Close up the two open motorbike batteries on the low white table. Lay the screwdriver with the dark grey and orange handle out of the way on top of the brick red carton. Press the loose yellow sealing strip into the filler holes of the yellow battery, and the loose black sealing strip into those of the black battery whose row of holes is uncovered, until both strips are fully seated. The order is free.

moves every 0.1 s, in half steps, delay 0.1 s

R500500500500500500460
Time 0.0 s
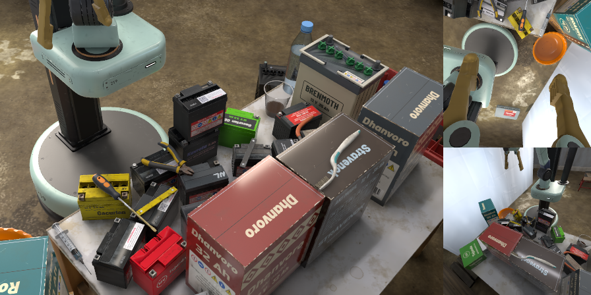C546 R446613426500600500429500430100e440581469

R502516498500500500460
R504542494500500500460
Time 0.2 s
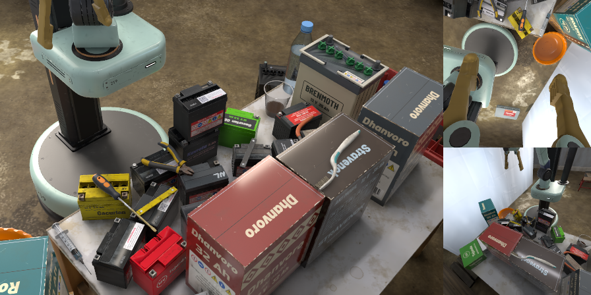C546 R446614426500600500429500430100e440581469

R505572488
R507594486500498500460
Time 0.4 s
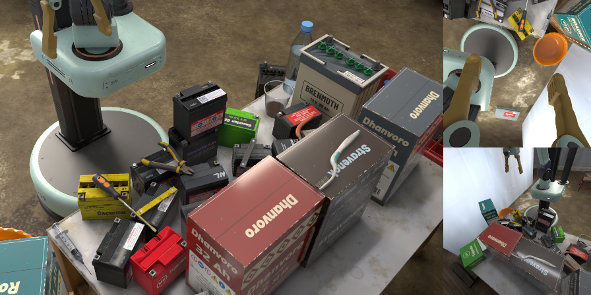C546 R446620425500600500429500430083e440581471

R509606484500498500479
R511612483498498500500
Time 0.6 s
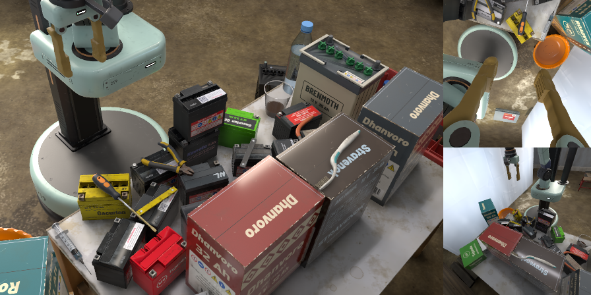C546 R447631423500600501429500429050e440580472

R511614483498496500500
R509614484
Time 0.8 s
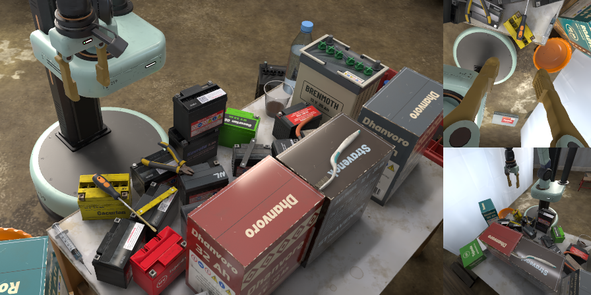C546 R448640422500600501429500429050e440580472

R509614482
R509614482498498498500
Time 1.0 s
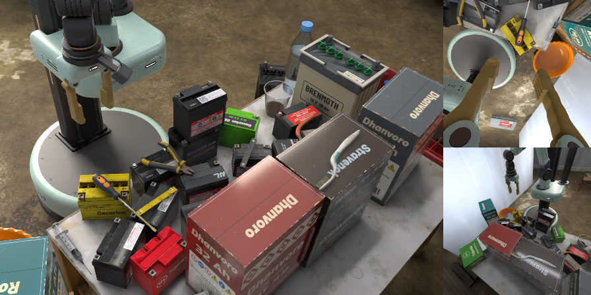C546 R449655420500600501431500428050e441581469

R509608482
R509600484498498500500
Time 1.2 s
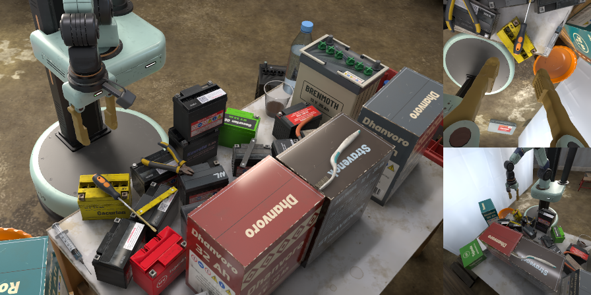C546 R450668418500600501431501428050e442584463

R509588486
R507572488498498500500
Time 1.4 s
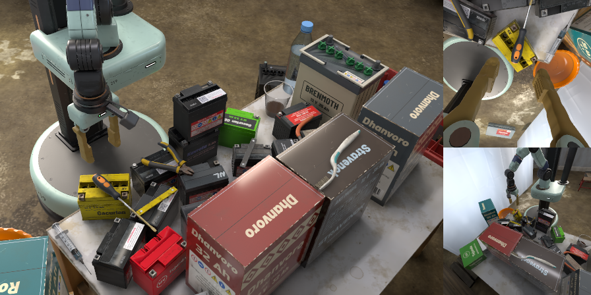C546 R451678417500600501432501427050e443587457

R505552490
R504534492
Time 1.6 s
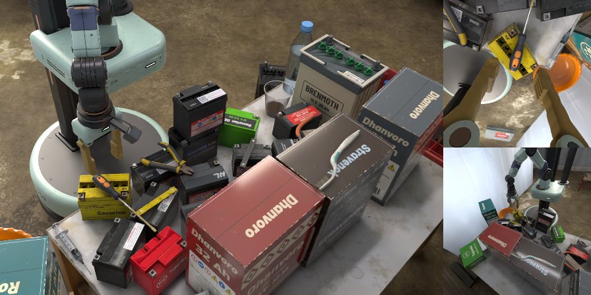C546 R451685416500600501432500427050e445590452

R502518496
hold
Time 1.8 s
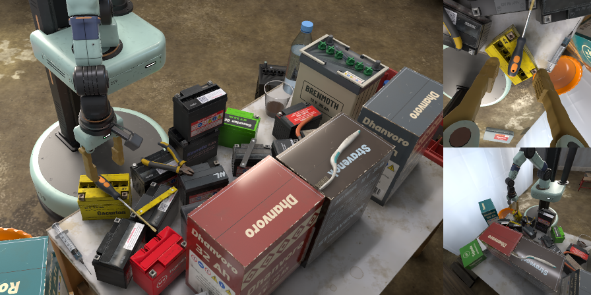C546 R452688415500600500432500427050e445593450

hold
R500504500500500500492
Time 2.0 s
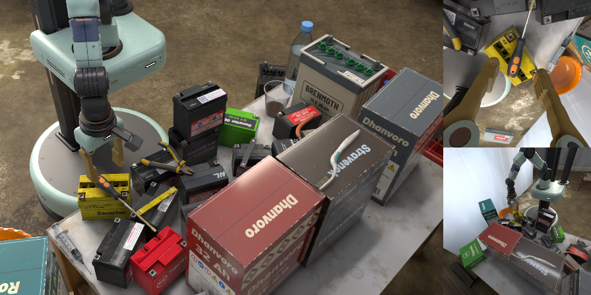C546 R452689415500600500432500427050e445593449

R500528500
R500554500
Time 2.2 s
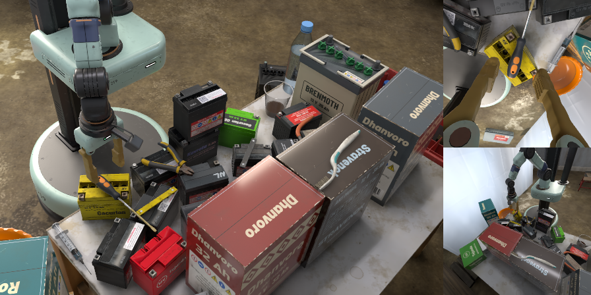C546 R452690415500600500432500427050e445593449

R500566500
R498564500
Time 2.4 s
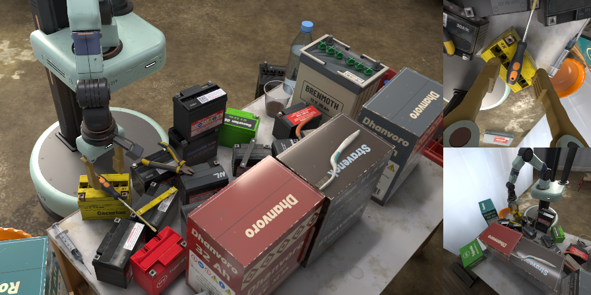C546 R452697415500600501432500427042e446596446

R498548500
R500532500
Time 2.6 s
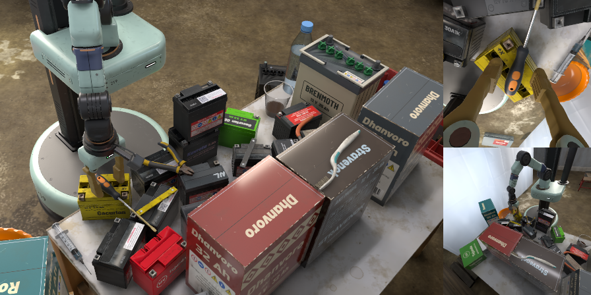C546 R452703415500600501432500427042e446601443

hold
R500504500
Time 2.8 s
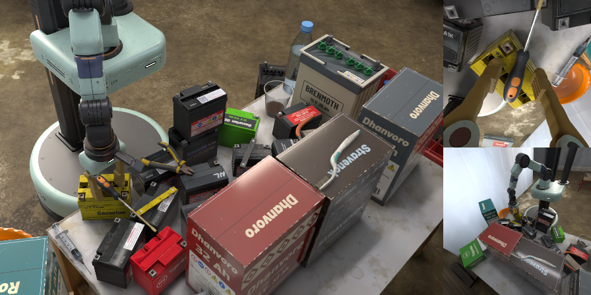C546 R452706415500600500432500427042e447603441

hold
R500500500500498500472
hold
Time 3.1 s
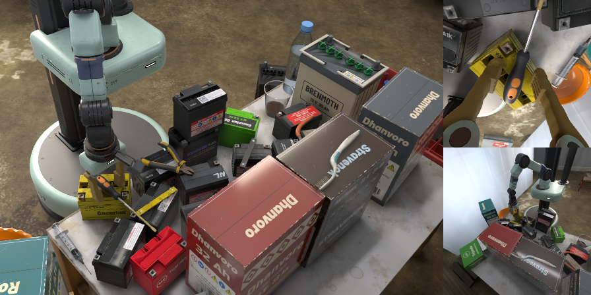C546 R452706415500600500432500427042e447604441

hold
hold
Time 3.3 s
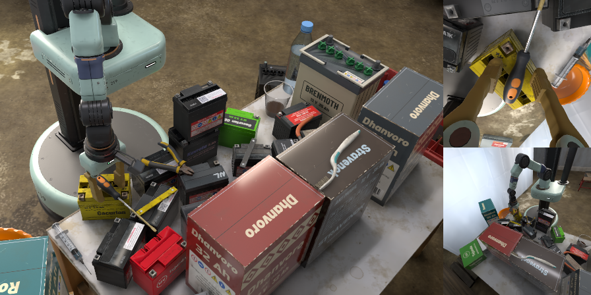C546 R452706415500600500433500426040e447603441

hold
hold
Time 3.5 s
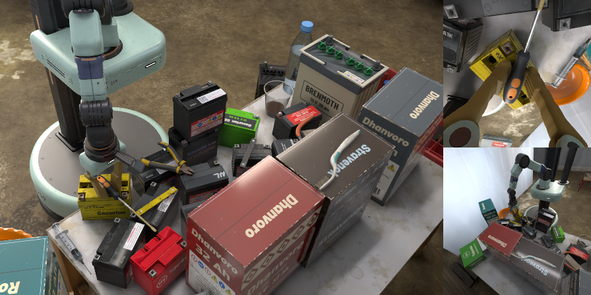C546 R452706415500600500433500426019e447603441

hold
R500500500500500500493
R500500500500500500504
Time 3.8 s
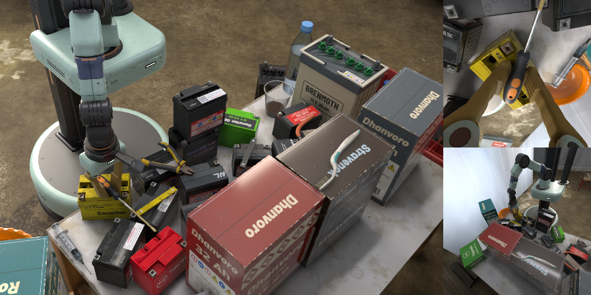C546 R452706415500600500433500426019e447603441

hold
hold
hold
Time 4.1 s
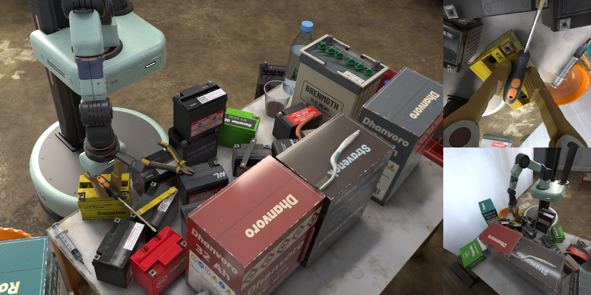C546 R452706415500600500433500426019e447604441

hold
hold
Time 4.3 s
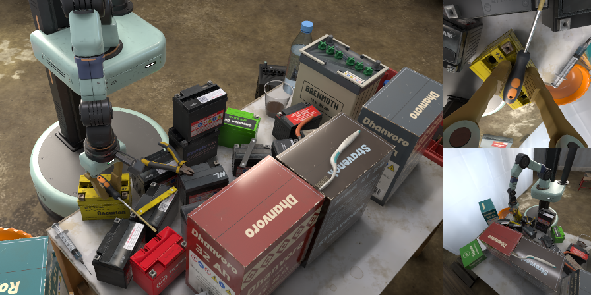C546 R452706415500600500433500426019e447604441

hold
R506472502498504498500
R514442505498512498500
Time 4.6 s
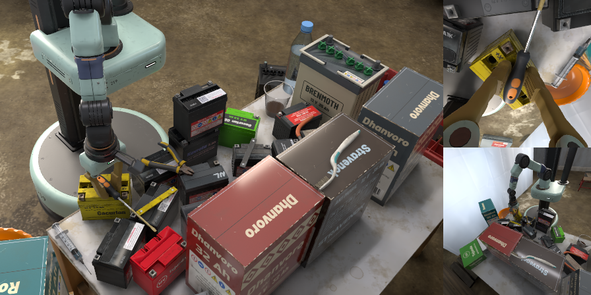C546 R452706415500600500433500426019e447604441

R532420510496524496500
R554408511494536492500
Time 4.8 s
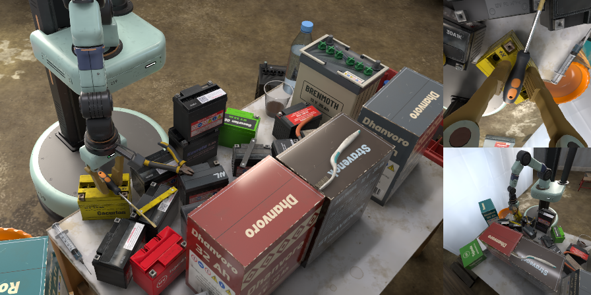C546 R453700415501600499430500429019e447599444

R572406508493548486500
R582412500493556482500
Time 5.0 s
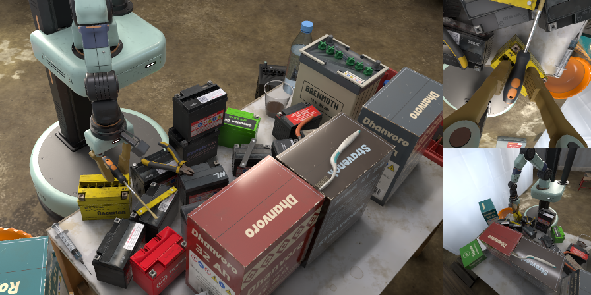C546 R458690416503600496421500438019e448593451

R590424495493560480500
R595434489493562478500
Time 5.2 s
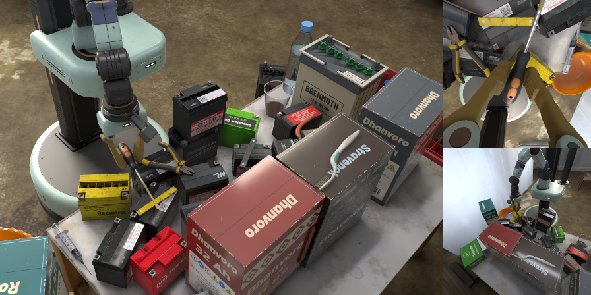C546 R465683417506600493413502451019e449588457

R595444485495562476500
R595452481497560476500
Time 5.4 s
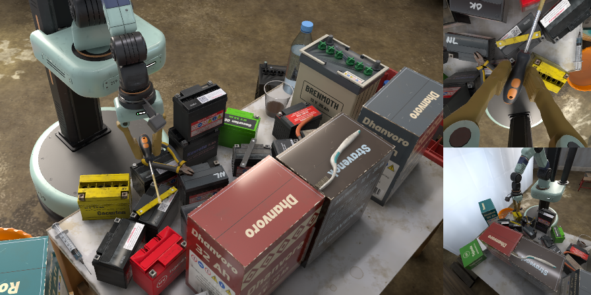C546 R477674416512598487403508477019e451586461

R599460475499560474500
R604464471499560472500
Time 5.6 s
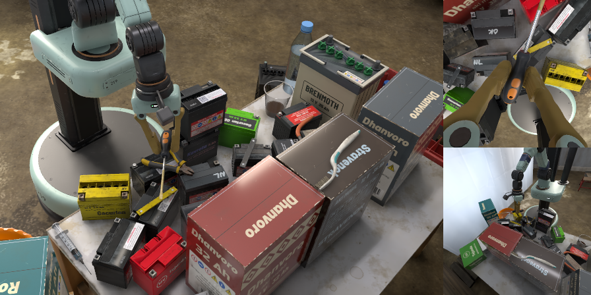C546 R486669414516597482401516499019e453587462

R606470467500558470500
R608474462500556468500
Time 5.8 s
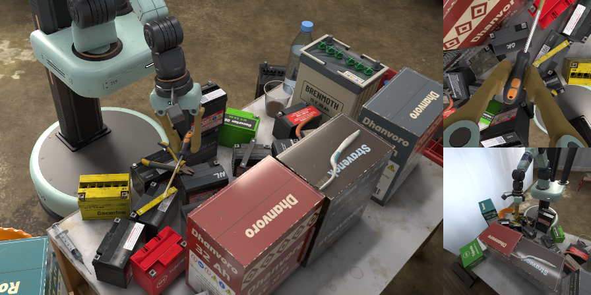C546 R497665410521595478405525520019e457588461

R608482456502552470500
R605490453503546472500
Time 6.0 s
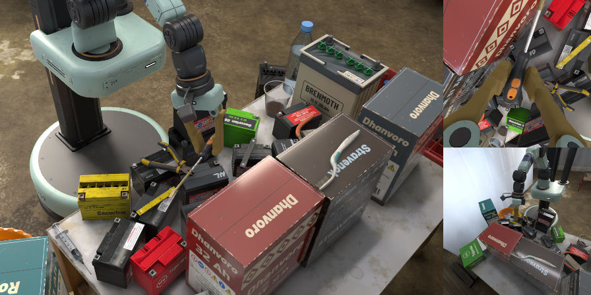C546 R508662406525593473415535539019e462592459

R588498456501534478500
R568500461501524482500
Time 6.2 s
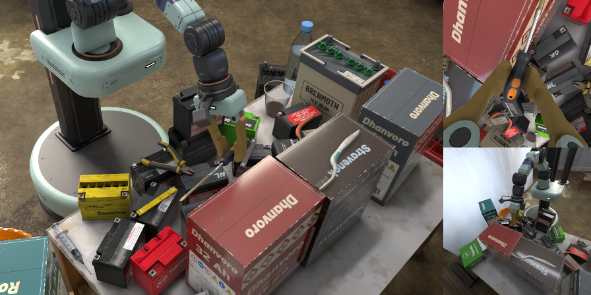C546 R519661402529591470426541554019e468598455

R548502468501516488500
R529504477500510492500
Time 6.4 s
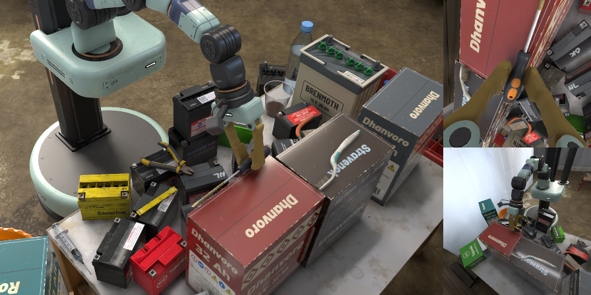C546 R527661398531589468434545560019e472606452

R515504489
hold
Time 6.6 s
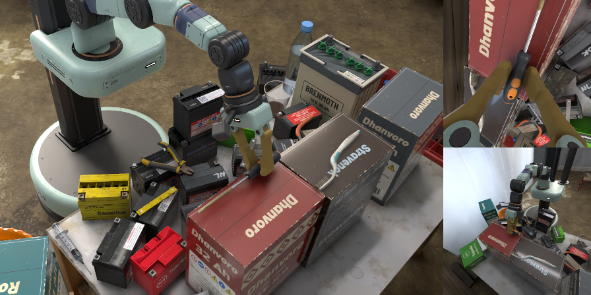C546 R530661395532589467438547563019e474612450

hold
hold
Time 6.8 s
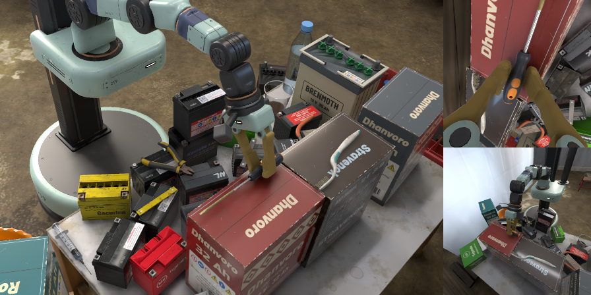C546 R531662395533588466439547563019e475614450

R500500500
R500504500
R500508500
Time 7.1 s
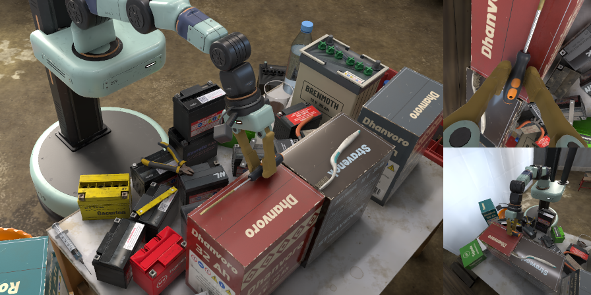C546 R531662395533588466439547563019e475614450

R500510500
R500510500
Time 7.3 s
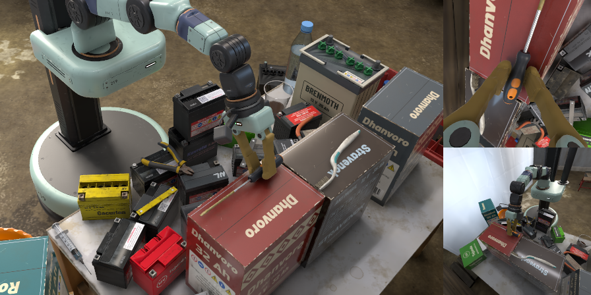C546 R531663395533588466438547563019e475614450

R500508500
R500500500
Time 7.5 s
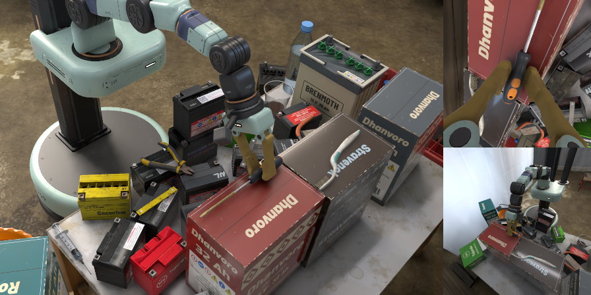C546 R531663395533588466439547563019e475613450

hold
hold
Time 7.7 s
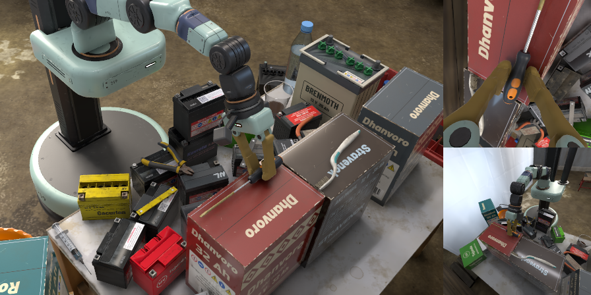C546 R531663395533588466439547563019e475613450

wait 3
R500500500500500500511
hold
hold
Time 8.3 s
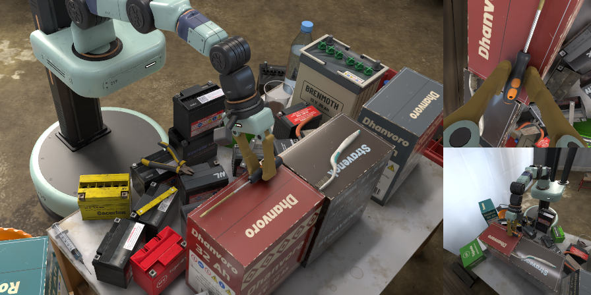C546 R531663395533588466438547563019e475614450

hold
hold
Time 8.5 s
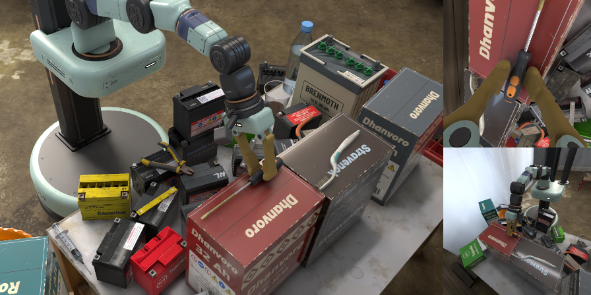C546 R531663394533588466439548563028e475613450

hold
hold
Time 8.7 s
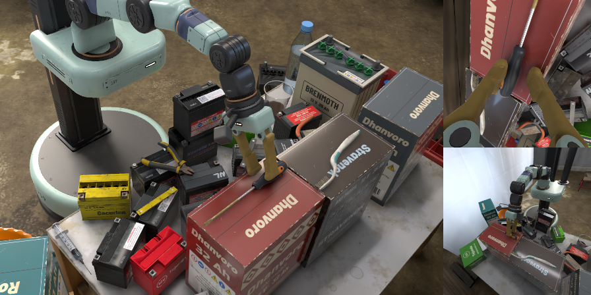C546 R531663394533588466439548563029e475613450

R498504500
R496498504
R483482513502500502500
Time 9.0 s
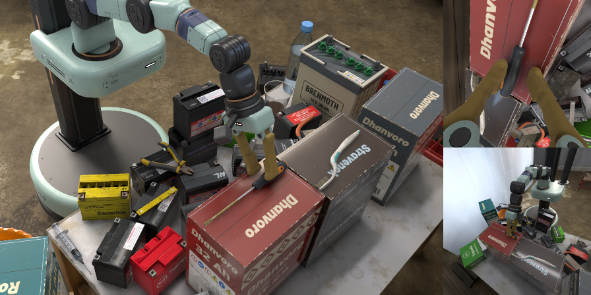C546 R531663395533588466439547563029e475613450

R465472524504500504500
R434490535508500508500
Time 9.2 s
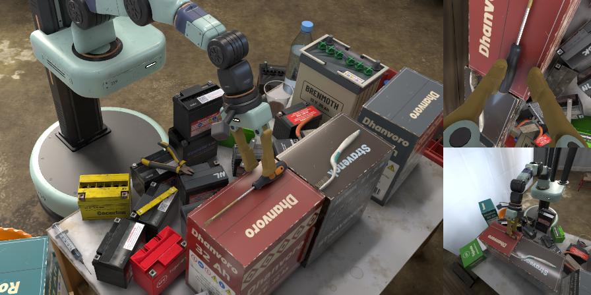C546 R529661396533588467438547563030e474610451

R412520542513500513506
R400546543519500517500
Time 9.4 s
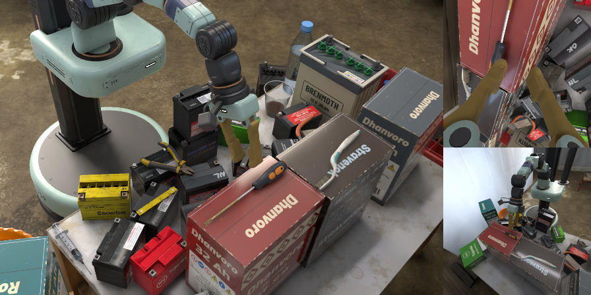C546 R521660400529591470437542565030e470602454

R396562541521500521500
R396572533523500525500
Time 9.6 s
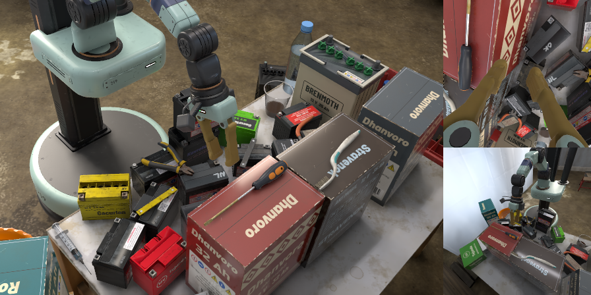C546 R510666405524594476434534567030e465596456

R399578525525500525500
R407584517525500523500
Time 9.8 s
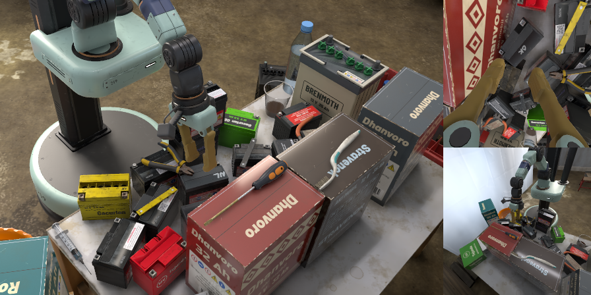C546 R499673408516597484432522570036e462595455

R415582508521502521500
R432574500515500517500
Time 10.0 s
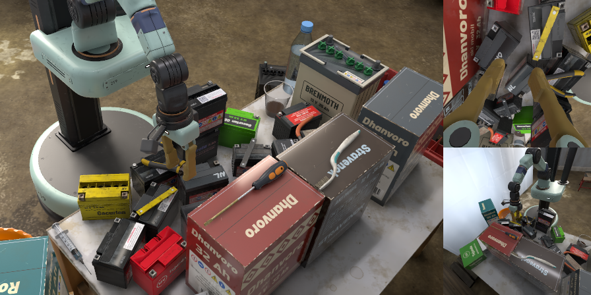C546 R490682410508599493431511571036e461597452

R448562495509500512500
R464544492506500508500
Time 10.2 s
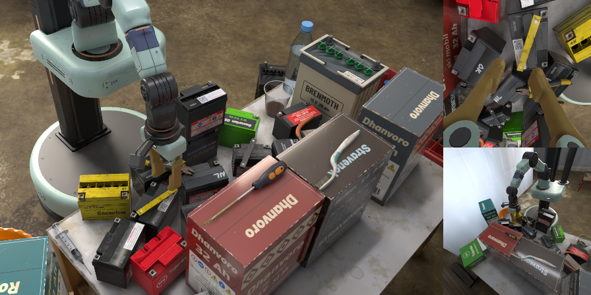C546 R483690410503600498430504571036e461601448

R478528493504500504500
R490514497
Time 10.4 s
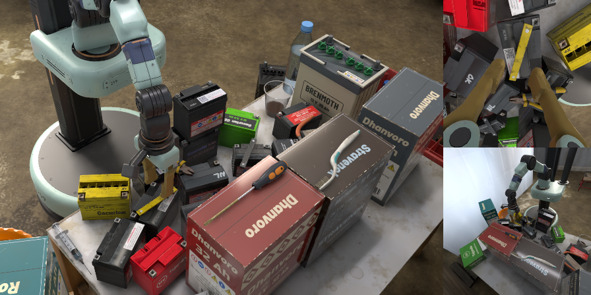C546 R480694409501600499430501571036e460604445

hold
R500500500
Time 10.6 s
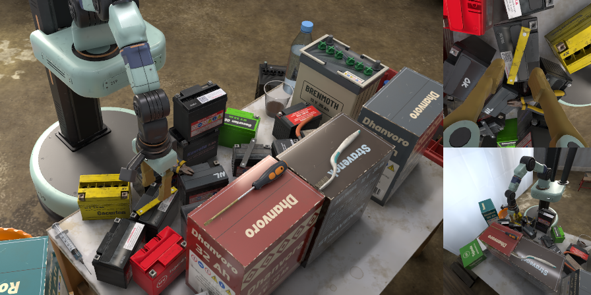C546 R479695409501600500430500572036e460605444

hold
R500502500500500502486
R500518498
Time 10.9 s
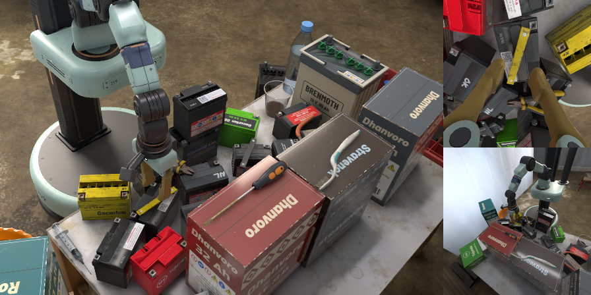C546 R479695409500600500430500572036e460605444

R500536498
R500544498
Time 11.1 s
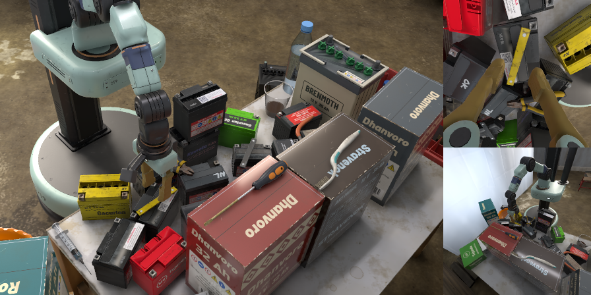C546 R479697409500600500430500572036e461606444

R500542500
R500534500
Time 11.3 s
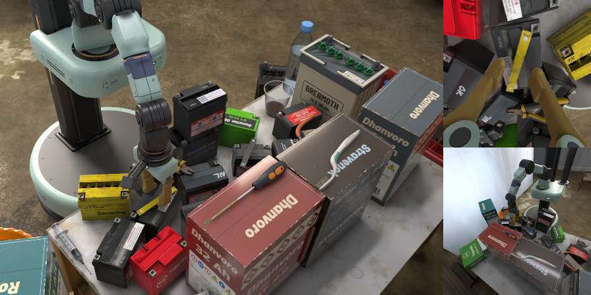C546 R479702408499600500430499572030e461609442

R500522500
R500510500
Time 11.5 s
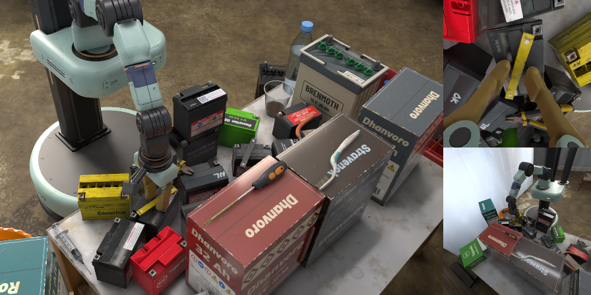C546 R479706408499600500430499572022e462612441

hold
hold
